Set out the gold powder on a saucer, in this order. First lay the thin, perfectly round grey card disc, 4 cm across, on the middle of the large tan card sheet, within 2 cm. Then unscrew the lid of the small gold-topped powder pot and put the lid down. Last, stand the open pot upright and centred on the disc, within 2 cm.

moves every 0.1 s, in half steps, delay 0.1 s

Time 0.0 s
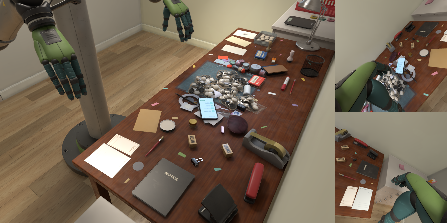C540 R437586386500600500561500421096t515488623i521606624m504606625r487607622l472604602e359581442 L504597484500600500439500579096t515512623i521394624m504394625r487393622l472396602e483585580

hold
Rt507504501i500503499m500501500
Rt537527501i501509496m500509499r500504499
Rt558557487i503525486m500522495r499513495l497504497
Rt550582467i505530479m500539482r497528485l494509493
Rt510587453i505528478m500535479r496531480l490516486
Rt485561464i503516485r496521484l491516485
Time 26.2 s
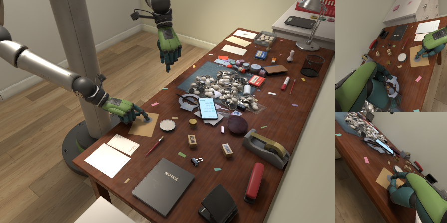C540 R464662426527596495595472483000t533578594i529609621m506540564r490538559l478538555e354586450 L495623460499600508473492596032t515487625i515425626m506456574r490460566l479461560e483587563

L476564440505526503500t500488498i501511498m500500499r500499499l500500499
L477564444503524503500t500499500i500499500m500501500r500499500l501500500
Ri500498501 L481562451502518501500t500499500m500500501
L485560460500512500500t500503501m500500501r500500501
L487558468500508500500
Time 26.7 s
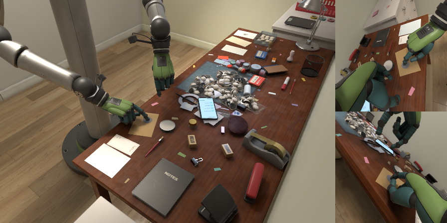C540 R464662426527596495595472483000t533578594i529610621m506540564r490538559l478538555e354586450 L489641446499599512493488599028t515483625i515424625m506456574r490459566l479461560e481587548

L489554476
L491546482
L492540488
L496526493
L499510496
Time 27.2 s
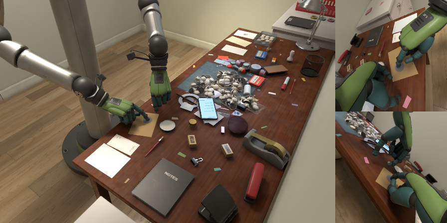C540 R464662426527596495595472483000t533578594i529610622m506540564r490538559l478538555e354586450 L487652441499599512494488599028t515483625i515423626m506456574r490460566l479461560e477587542

Ri500499500
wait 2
L494508502
L486518504
L486520504
Ri500498501 L495512503
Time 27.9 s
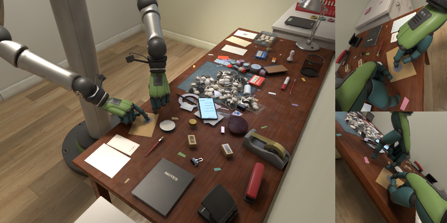C540 R464662426527596495595472483000t533578594i529610621m506540564r490538559l478538555e354586450 L485655441499599512494488599028t515483625i515423626m506456574r490460566l479461560e476588542

L500506500
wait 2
L499506502
R497502495
R493502489
R491502484
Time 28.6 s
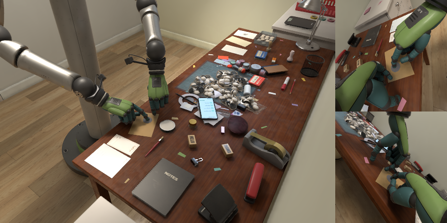C540 R464662426527596495595472483000t533578594i529610621m506540564r490538559l478538555e354585449 L485656441499599511494489599028t515483625i515424625m506456574r490460566l479461560e476588542

R491502482
R491502482 L501504502i500498500
R491502482i499498501
R492502488 Li499498500
hold
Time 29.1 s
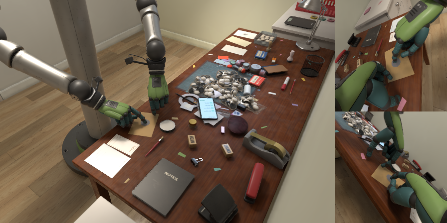C540 R462662421527596495595472483000t533578594i530611621m506540564r490538559l478538555e353583444 L485656441499599511494489599028t515483625i515424625m506456574r490460566l479461560e476588542

Ri498497501
hold
L501504502i500498501
hold
Ri499497501 Li500497501
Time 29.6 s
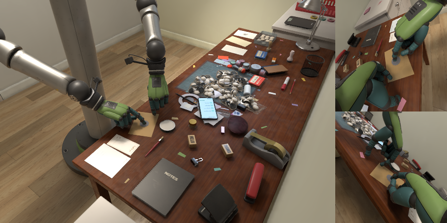C540 R461662421527596495595472483000t533578594i528610621m506540564r490538559l478538555e353582444 L485655441499599511494489599028t515483625i515424626m506457574r490460566l479461560e476588542

R500498500 L501502502
R500494500 L501498502
R500488500 L500490500
R502478499i500499501 L500480500
R502464499506500498500i501501500 L509462494i500501499
